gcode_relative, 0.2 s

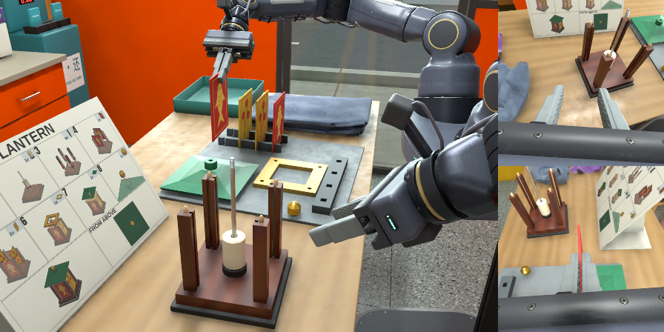R 612 -65 277, 19 80 -58, 97 -23 0, 3. L 411 521 270, 66 -43 -62, -54 -84 0, 44. Base. Camera 480 995 582, 5 -89 -45, -100 -6 -1

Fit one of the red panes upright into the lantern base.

T1 G91 G1 X-0.2 Y45.6 Z13.9 A0.4 B0.3 C0.4 S0.4
